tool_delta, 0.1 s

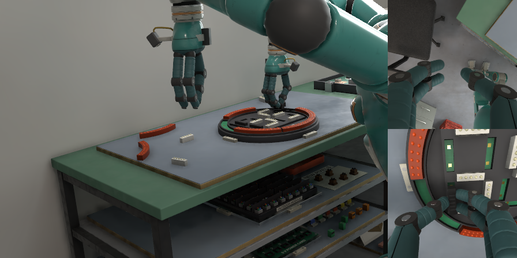R 224 392 1597, -5 100 -4, -78 -7 -63, 7, tips 0 -12 145, 12 12 146, -12 12 146. L -21 223 1002, -2 100 -5, 34 5 94, 24, tips 0 21 145, 12 -20 146, -12 -20 146. Base. Camera 463, -2 27 96, 100 9 0

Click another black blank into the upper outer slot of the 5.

R500500505501500500493t500514493i500488495m500488495 L500500500500500500499t500500500i500500500m500500500 B500500500
